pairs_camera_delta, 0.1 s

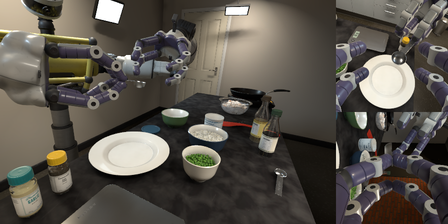R -148 -91 452, 79 -1 61, 17 -96 -23, 0, tips 29 -10 233, 29 11 234, -29 10 233, -29 -9 233. L -50 -149 550, -39 69 -61, -92 -33 21, 100, tips 29 63 234, 29 -62 235, -29 -62 235, -29 62 235. Camera 337, 6 -94 -33

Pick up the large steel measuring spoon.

R: position x=-25 y=-11 z=-18 rotation rx=-2.2 ry=-1.7 rz=+2.9 thumb thumb_x=+0 thumb_y=+20 thumb_z=-10 index index_x=-2 index_y=-29 index_z=-15 middle middle_x=+0 middle_y=-28 middle_z=-15 ring ring_x=+0 ring_y=+29 ring_z=-15 | L: position x=+35 y=+4 z=+32 rotation rx=-1.5 ry=+0.2 rz=-0.8 grip=-1 thumb thumb_x=+0 thumb_y=+0 thumb_z=+0 index index_x=+0 index_y=+0 index_z=+0 middle middle_x=+0 middle_y=+0 middle_z=+0 ring ring_x=+0 ring_y=+0 ring_z=+0
